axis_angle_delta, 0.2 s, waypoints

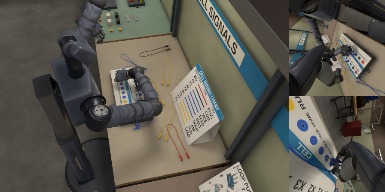R 337 235 79, 13 59 -80, -98 22 0, 1, tips 17 35 106, 19 56 108, 7 45 62, -10 43 55, -22 42 50. L 300 420 291, 51 -25 -82, 40 91 -3, 14, tips 18 -27 106, 17 -67 108, 7 -44 74, -10 -41 66, -21 -39 59. Base. Camera -10 -879 1385, 26 55 -79, 91 -42 1

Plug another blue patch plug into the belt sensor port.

right position: -0.2 0.5 -0.4; gripper: 0.0; thumb: 0.1 0.8 -0.4; index: 0.1 -0.7 -0.4; middle: 0.0 0.0 0.0; ring: 0.0 0.0 0.0; little: 0.0 0.0 0.0
left position: 0.0 0.0 0.0; thumb: 0.0 0.0 0.0; index: 0.0 0.0 0.0; middle: 0.0 0.1 -0.1; ring: 0.0 0.0 0.0; little: 0.0 0.0 0.0
base: 0.0 0.0 0.0
